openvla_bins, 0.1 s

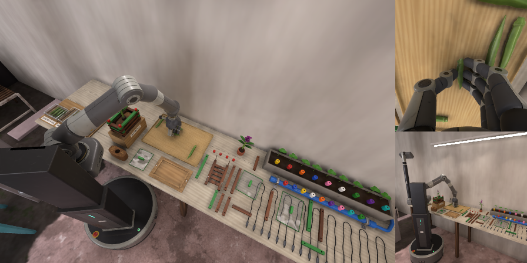R -182 5 1353, -6 58 81, 35 -75 56, 10, tips 0 -19 177, 30 14 179, 0 14 178, -30 14 179. Base. Camera 1139, 6 -58 -81

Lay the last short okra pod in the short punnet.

128 128 128 128 128 128 9 128 130 128 128 126 128 128 130 128 128 126 128 128 128 128
